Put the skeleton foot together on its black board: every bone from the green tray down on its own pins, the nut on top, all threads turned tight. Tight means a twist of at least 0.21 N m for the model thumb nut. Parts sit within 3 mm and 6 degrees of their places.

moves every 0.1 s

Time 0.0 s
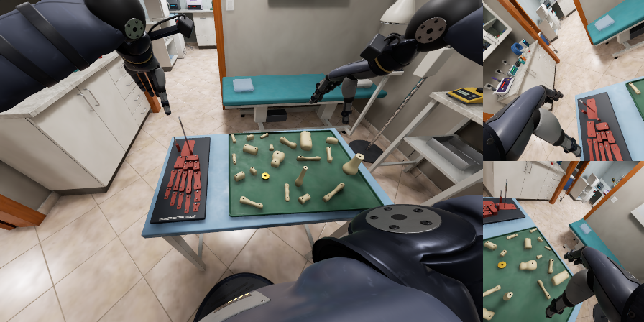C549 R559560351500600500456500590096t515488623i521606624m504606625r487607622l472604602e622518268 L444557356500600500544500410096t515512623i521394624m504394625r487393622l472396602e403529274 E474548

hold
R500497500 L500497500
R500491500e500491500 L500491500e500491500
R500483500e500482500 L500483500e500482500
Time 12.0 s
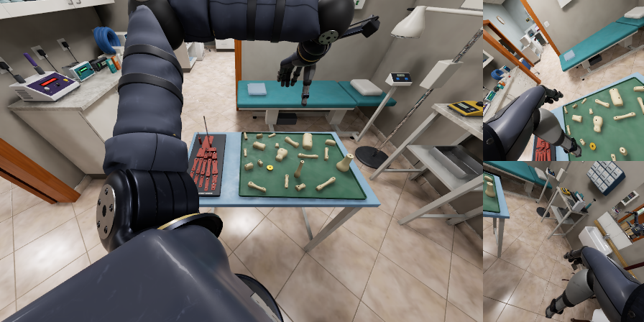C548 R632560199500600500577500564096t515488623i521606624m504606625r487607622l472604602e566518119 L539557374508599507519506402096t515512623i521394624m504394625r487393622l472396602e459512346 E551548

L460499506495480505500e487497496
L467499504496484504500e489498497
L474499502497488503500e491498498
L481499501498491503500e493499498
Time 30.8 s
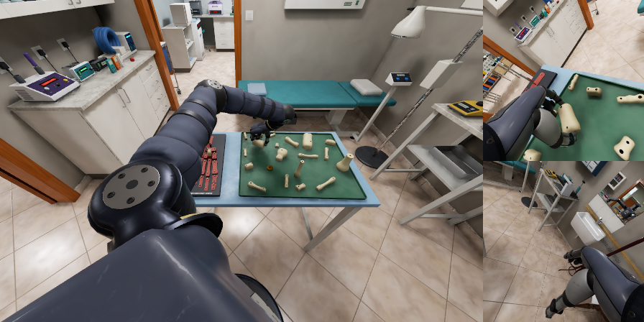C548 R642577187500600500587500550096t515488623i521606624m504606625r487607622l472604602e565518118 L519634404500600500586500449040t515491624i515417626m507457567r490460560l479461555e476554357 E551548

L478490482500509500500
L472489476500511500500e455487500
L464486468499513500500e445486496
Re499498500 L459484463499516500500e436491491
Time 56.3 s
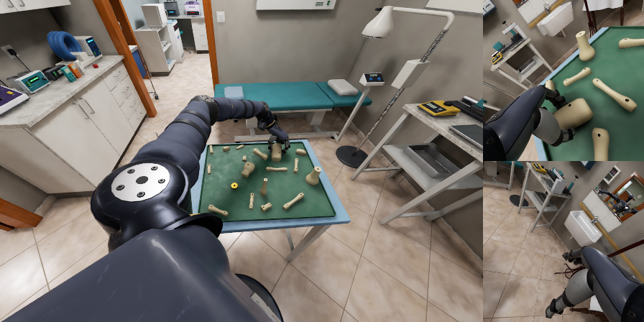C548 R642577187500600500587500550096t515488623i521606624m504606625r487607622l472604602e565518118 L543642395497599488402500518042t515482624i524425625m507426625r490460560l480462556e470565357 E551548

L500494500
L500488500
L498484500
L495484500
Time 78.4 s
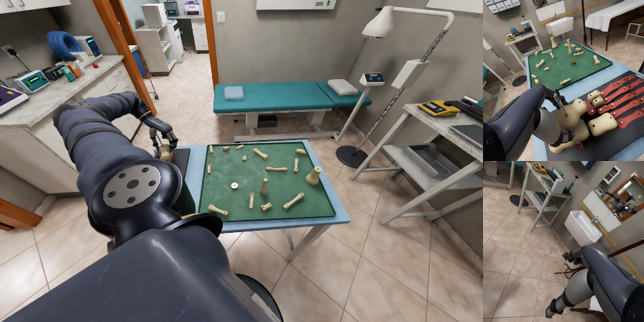C548 R642577187500600500587500550096t515488623i521606624m504606625r487607622l472604602e565518118 L413624380500593464400501502045t514484624i524423626m506425625r491460559l480463557e405556329 E551548

L500511500
hold
hold
hold
hold
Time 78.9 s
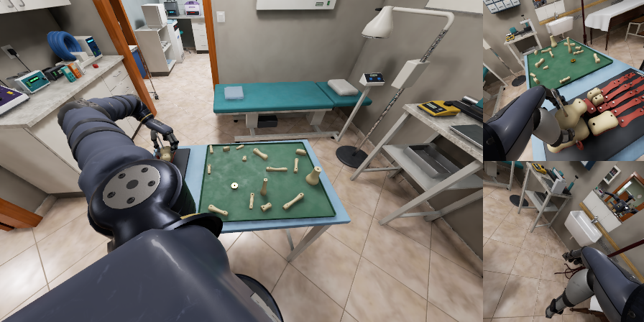C548 R642577187500600500587500550096t515488623i521606624m504606625r487607622l472604602e565518118 L413626380500593464400501502045t514484624i524423626m506425625r491460559l480462557e406556331 E551548

L501501500500500501500
L501503500
L500504500
L500504500
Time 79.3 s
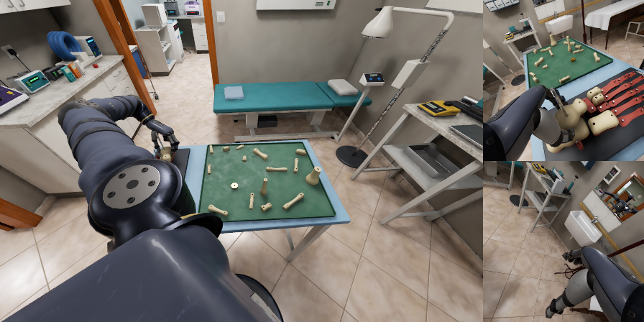C548 R642577187500600500587500550096t515488623i521606624m504606625r487607622l472604602e565518118 L413627380499593464400500502045t514484624i524423626m506425625r491460559l480463557e406556331 E551548

L500504500
L500504500
hold
hold
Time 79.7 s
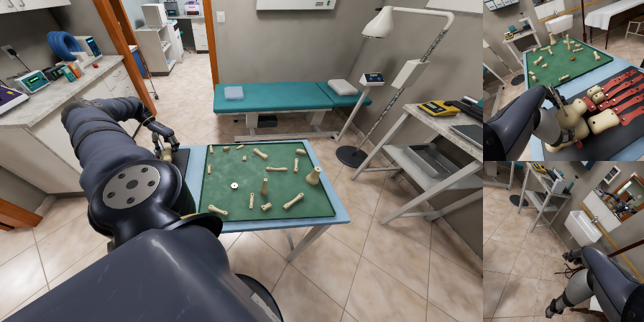C548 R642577187500600500587500550096t515488623i521606624m504606625r487607622l472604602e565518118 L413629380499593464400500502045t514484624i524423626m506425625r491460559l480462557e407556332 E551548

hold
L500501499t501491499i499505499m500504499l500501501
Lt499500500i500501500m500501500l500500501
L500501500t500501500i500498500m500498500l500499500
Lt500502500i500497500m500497500l500499500
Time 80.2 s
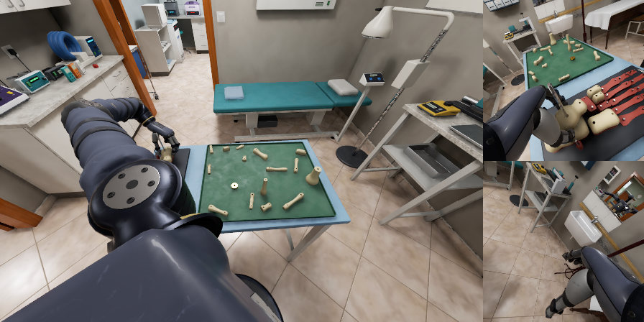C548 R642577187500600500587500550096t515488623i521606624m504606625r487607622l472604602e565518118 L413629380499593464400500502047t514486624i524423626m506424625r491460559l480463557e407556332 E551548

Lt500503500i500496500m500496500
L500498500t501504500i500496500m500495500r500500502
L500494500t501502500l500500501
L500490500
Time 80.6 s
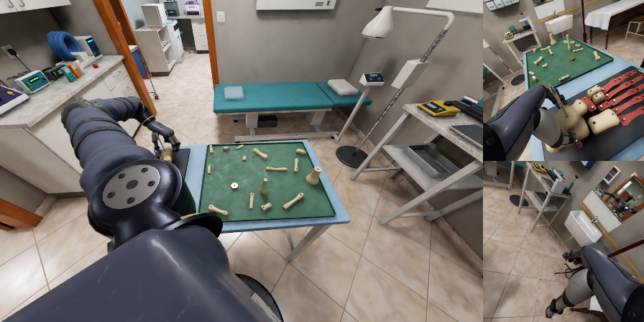C548 R642577187500600500587500550096t515488623i521606624m504606625r487607622l472604602e565518118 L413628380499593464400500502056t515489624i524418626m506418625r491460561l479462557e407556331 E551548

L500487500r500500502l500499501
L500485499l500499501
L500481499r500500502
L500475500r500500502l500499501
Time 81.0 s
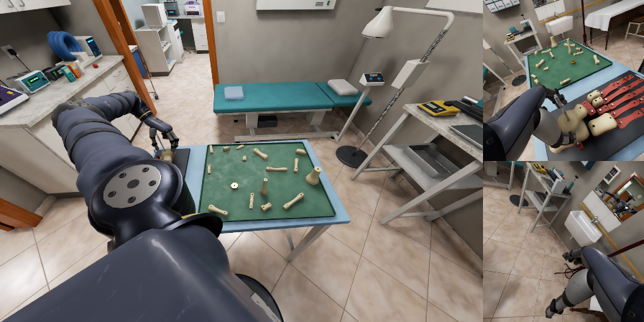C548 R642577187500600500587500550096t515488623i521606624m504606625r487607622l472604602e565518118 L413623380499593464400500502056t515489624i524418626m506418625r491460562l479461559e404555328 E551548

L500466500
L500459500r499500502
L500455500r499500502
L500455500
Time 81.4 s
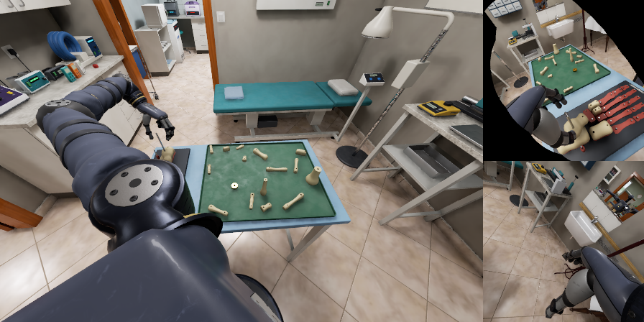C548 R642577187500600500587500550096t515488623i521606624m504606625r487607622l472604602e565518118 L413605380499593464400500502056t515489624i524418626m506418625r490460565l478461559e401553325 E551548

L500463499r500500501
L500474500
L500487500
L501496500
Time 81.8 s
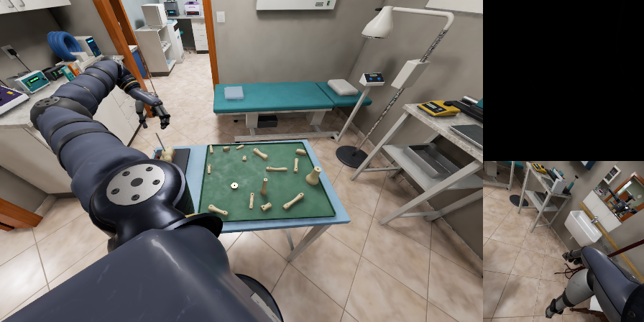C548 R642577187500600500587500550096t515488623i521606624m504606625r487607622l472604602e565518119 L413593380499593464400500502056t515489624i524418626m506418625r490460566l478461559e401551325 E551548

hold
L500500500
hold
B500500493
B500500482
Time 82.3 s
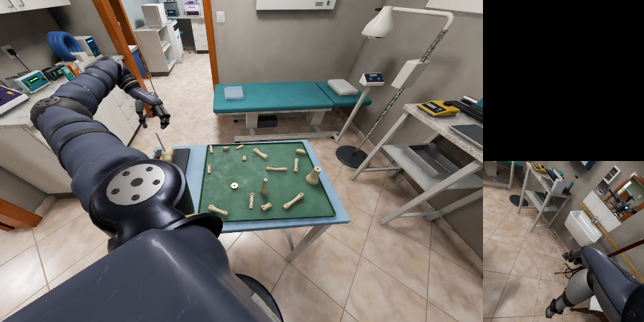C548 R642577187500600500587500550096t515488623i521606624m504606625r487607622l472604602e565518118 L413593380499593464400500502056t515489624i524418626m506418625r490460566l478461559e401551325 E551548

B500500468
R500500499 L502500500 B500500456
R500500498 B500500446
B500500437
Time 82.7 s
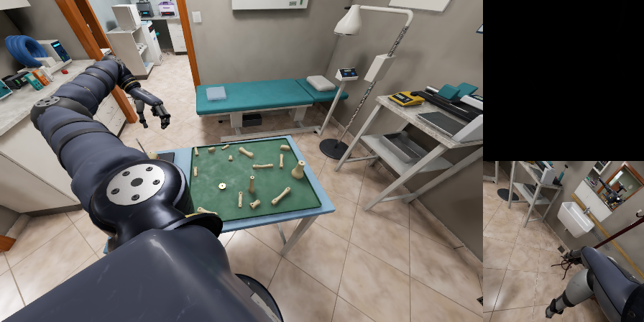C548 R642577187500600500587500550096t515488623i521606624m504606625r487607622l472604602e565518118 L414593380499593464400500502056t515489624i524418626m506418625r490460566l478461559e401551325 E551548

R500500499 L501499500 B500500430
R500500499 B500500425
B500500423
L500500500 B500500423
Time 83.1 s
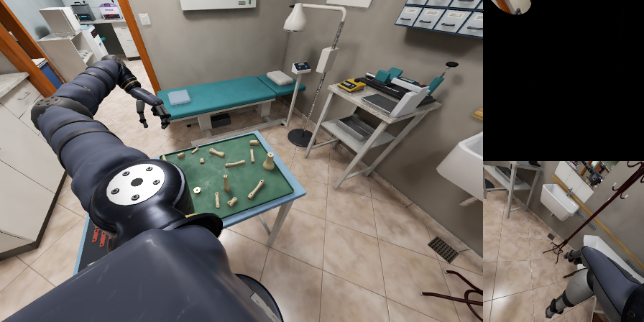C548 R642577187500600500587500550096t515488623i521606624m504606625r487607622l472604602e564518118 L414593380499593464400500502056t515489624i524418626m506418625r490460566l478461559e401551325 E551548

B500500426
B500500430
B500500436
B500500445
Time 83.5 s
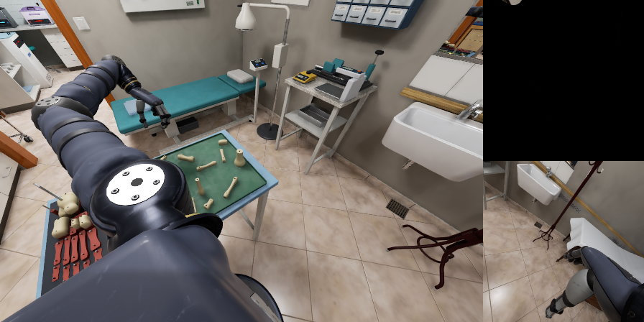C548 R642577187500600500587500550096t515488623i521606624m504606625r487607622l472604602e564518118 L414593380499593464400500502056t515489624i524418626m506418625r490460566l478461559e401551325 E551548

B500500456
R500500501 L499500500 B500500467
B500500480
R500500501 L498500499 B501500492
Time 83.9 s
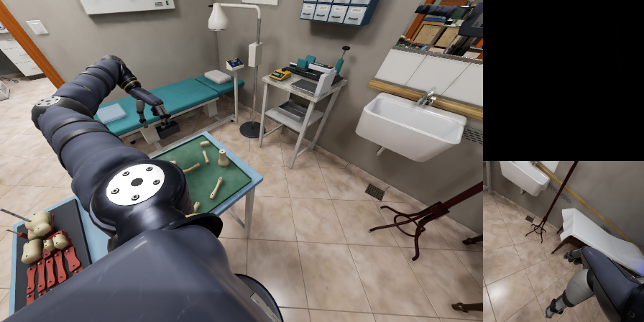C548 R642577187500600500587500550096t515488623i521606624m504606625r487607622l472604602e564518118 L414593380499593464400500502056t515489624i524418626m506418625r490460566l478461559e402551326 E551548

R500500502 B508500499
B520500501
B533500501
B544500500
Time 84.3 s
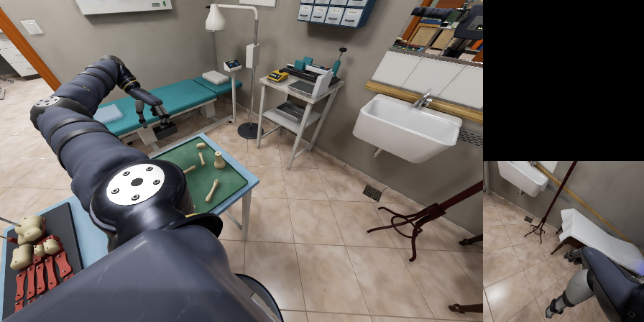C548 R642577188500600501587499550096t515488623i521606624m504606625r487607622l472604602e566518119 L414593380500593464400500502056t515489624i524418626m506418625r490460566l478461559e402551326 E551548

B554500500
R502501501 B560500500
B563500500
B563500500
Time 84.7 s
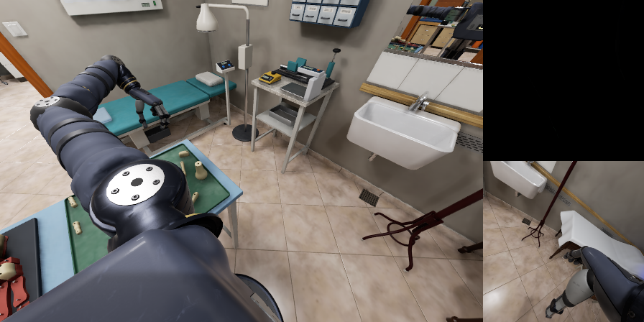C548 R642577187500600500587500550096t515488623i521606624m504606625r487607622l472604602e565518118 L413593380499593464400500502056t515489624i524418626m506418625r490460566l478461559e401551325 E551548

B560500500
B553500500
B544500500
B533500500
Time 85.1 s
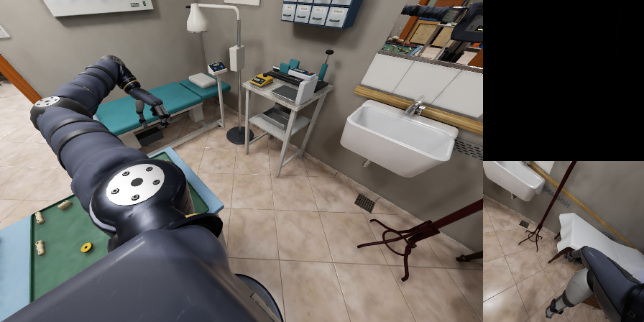C548 R642578187499600500587500550096t515488623i521606624m504606625r487607622l472604602e566518119 L413593379499593463400500502056t515489624i524418626m506418625r490460566l478461559e402551325 E551548

B520500500
hold
B500500506
B499500515
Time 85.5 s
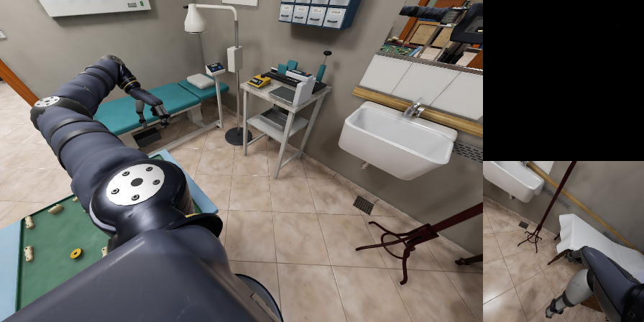C548 R642578187500600500587500550096t515488623i521606624m504606625r487607622l472604602e565518118 L413593380499593464400500502056t515489624i524418626m506418625r490460566l478461559e401551325 E551548

B500500526
L500501501 B500500534
R502501503 B500500543
B500500551
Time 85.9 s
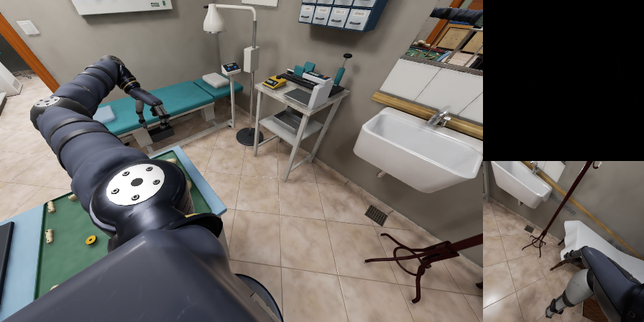C548 R642578187500600500587500550096t515488623i521606624m504606625r487607622l472604602e566518120 L413593379499593464400500502056t515489624i524418626m506418625r490460566l478461559e399551323 E551548

R499499500 L498499499 B500500559
L498500499 B500500565
B500500570
L500500500 B500500575
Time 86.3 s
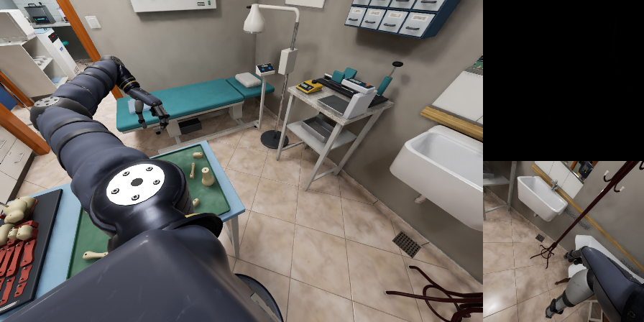C548 R642577188500600500587500550096t515488623i521606624m504606625r487607622l472604602e568518121 L413593379499593464400500502056t515489624i524418626m506418625r490460566l478461559e398551322 E551548

B500500578
B500500581
B500500582
R500500501 B500500583
